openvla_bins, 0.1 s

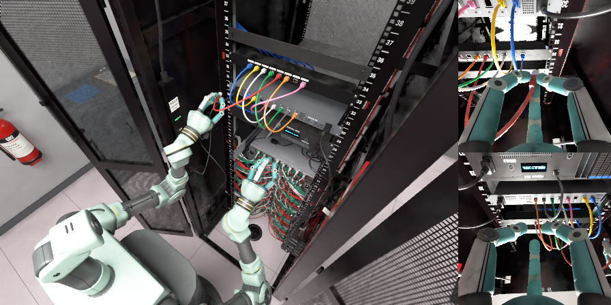R 141 37 821, 51 -84 16, -84 -53 -13, 26, tips 0 -21 146, 18 11 146, -18 11 146. L -44 -195 824, 53 -81 26, -62 -16 77, 8, tips 0 11 145, 14 -7 147, -9 -5 146. Base. Camera 1965, -2 -64 -77

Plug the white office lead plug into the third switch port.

130 114 136 131 133 129 47 128 128 128 128 128 128 128 128 128 127 114 124 132 130 126 14 128 126 127 126 129 126 130 129 126 128 128 128
